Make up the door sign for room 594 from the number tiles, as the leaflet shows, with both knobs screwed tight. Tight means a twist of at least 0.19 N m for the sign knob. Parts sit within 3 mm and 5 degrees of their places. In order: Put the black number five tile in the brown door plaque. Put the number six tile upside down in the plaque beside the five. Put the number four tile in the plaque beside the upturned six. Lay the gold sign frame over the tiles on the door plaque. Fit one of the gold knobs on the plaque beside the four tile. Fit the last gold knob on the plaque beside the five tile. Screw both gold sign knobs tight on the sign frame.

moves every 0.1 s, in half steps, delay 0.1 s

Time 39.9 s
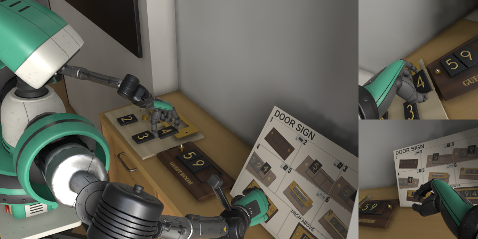C531 R537690464485559579594484530014t515533625i524561625m506561625r490540566l479539560e477614371 L488699563509599494414504449044t516493625i516414625m507455562r490458556l478458551e388652597

L577500402497502494500
L575500402497502494500e605526453
L573500402499502494500e601518446
L571500405499500494500e594516439
L562508419e574516443
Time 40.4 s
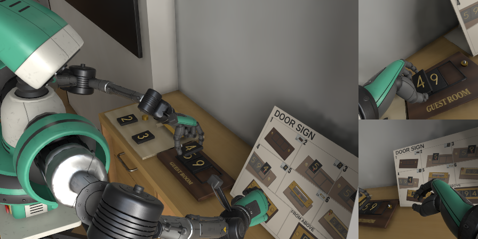C531 R537690464485559579594484530014t515533625i524561625m506561625r490540566l479539560e477615371 L507700537512599492414506450044t516493625i516414625m507455562r490458556l478458551e416660586

L544522443497500496500e548516456
L524524467
L508514488
hold
hold
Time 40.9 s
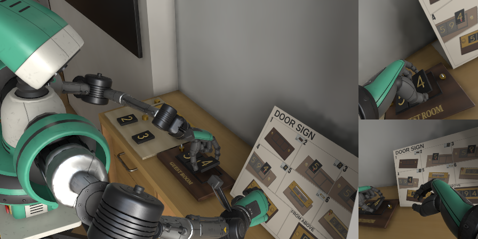C531 R537690463485559579594484530014t515533625i524561625m506561625r490540566l479539560e477615371 L518703523514599490414507450044t516493625i516414625m507455562r490458556l478458551e428664576

L500500500
L500500500
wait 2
L504504491
L509508482500500502500
L510514480
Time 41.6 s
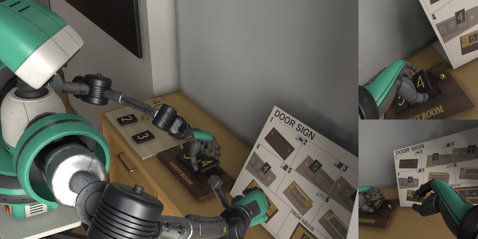C531 R537690464485559579594484530014t515533625i524561625m506561625r490540566l479539560e477615371 L518704523514598490414507450044t516493625i516414625m507455562r490458556l478458551e428664576

L507516484502498500500
L504516491
L501512496500500500500
L498508500
hold
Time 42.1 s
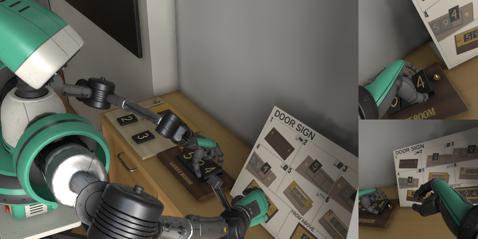C531 R537690464485559579594484530014t515533625i524561625m506561625r490540566l479539560e477615371 L520708519513599491414507449044t516493625i516414625m507455562r490458556l478458551e430666572

L494500501
L490498502
L490500502
L492500502
hold
